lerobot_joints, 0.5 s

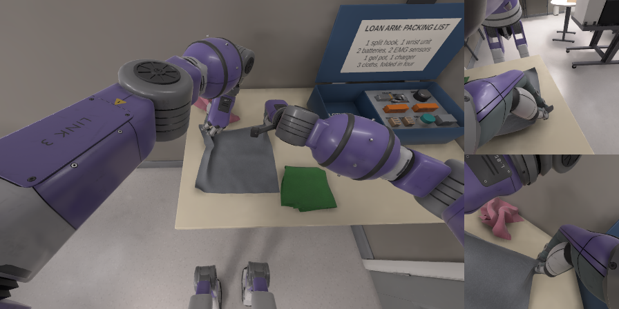R joints 68 42 -67 115 9 -73 70, 530 -117 834, 21 0 -98, 98 0 21, 0, tips 14 39 125, 20 50 126, 4 49 126, -13 47 122. L joints 102 -10 -106 22 94 -110 -136, 522 88 830, 13 47 -88, 99 0 14, 0, tips 13 -38 126, 20 -51 126, 4 -53 127, -12 -45 120. Torso joints 421. Base. Head 0 60. Camera 157 0 1285, 50 0 -87, 0 -100 0
{"right_j1.pos": 68.5, "right_j2.pos": 42.1, "right_j3.pos": -66.8, "right_j4.pos": 114.9, "right_j5.pos": 8.6, "right_j6.pos": -72.9, "right_j7.pos": 70.5, "right_grip.pos": 0, "right_thumb_x.pos": 14.2, "right_thumb_y.pos": 39.4, "right_thumb_z.pos": 124.9, "right_index_x.pos": 20.5, "right_index_y.pos": 50.1, "right_index_z.pos": 125.6, "right_middle_x.pos": 4.4, "right_middle_y.pos": 49.0, "right_middle_z.pos": 126.0, "right_ring_x.pos": -12.7, "right_ring_y.pos": 47.2, "right_ring_z.pos": 121.7, "left_j1.pos": 101.8, "left_j2.pos": -10.3, "left_j3.pos": -105.5, "left_j4.pos": 21.8, "left_j5.pos": 93.8, "left_j6.pos": -109.7, "left_j7.pos": -135.6, "left_grip.pos": 0, "left_thumb_x.pos": 13.0, "left_thumb_y.pos": -37.8, "left_thumb_z.pos": 125.9, "left_index_x.pos": 19.7, "left_index_y.pos": -51.0, "left_index_z.pos": 125.7, "left_middle_x.pos": 3.9, "left_middle_y.pos": -52.7, "left_middle_z.pos": 126.7, "left_ring_x.pos": -11.6, "left_ring_y.pos": -44.7, "left_ring_z.pos": 119.9, "t1.pos": 420.9, "forward.pos": 0.0, "left.pos": 0.0, "turn_left.pos": 0.0, "pan.pos": -0.1, "tilt.pos": 60.1}

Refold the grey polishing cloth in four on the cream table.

{"right_j1.pos": 68.9, "right_j2.pos": 40.0, "right_j3.pos": -66.8, "right_j4.pos": 109.1, "right_j5.pos": 11.7, "right_j6.pos": -70.6, "right_j7.pos": 68.3, "right_grip.pos": 0, "right_thumb_x.pos": 16.7, "right_thumb_y.pos": 59.4, "right_thumb_z.pos": 117.3, "right_index_x.pos": 19.6, "right_index_y.pos": 39.5, "right_index_z.pos": 121.4, "right_middle_x.pos": 4.7, "right_middle_y.pos": 42.4, "right_middle_z.pos": 122.6, "right_ring_x.pos": -12.7, "right_ring_y.pos": 47.7, "right_ring_z.pos": 121.7, "left_j1.pos": 101.8, "left_j2.pos": -2.6, "left_j3.pos": -102.0, "left_j4.pos": 32.7, "left_j5.pos": 94.9, "left_j6.pos": -103.3, "left_j7.pos": -135.7, "left_grip.pos": 0, "left_thumb_x.pos": 17.2, "left_thumb_y.pos": -61.9, "left_thumb_z.pos": 117.8, "left_index_x.pos": 19.4, "left_index_y.pos": -38.9, "left_index_z.pos": 121.1, "left_middle_x.pos": 4.5, "left_middle_y.pos": -44.7, "left_middle_z.pos": 122.7, "left_ring_x.pos": -12.5, "left_ring_y.pos": -46.5, "left_ring_z.pos": 120.8, "t1.pos": 420.9, "forward.pos": 0.0, "left.pos": 0.0, "turn_left.pos": 0.0, "pan.pos": -0.1, "tilt.pos": 60.1}
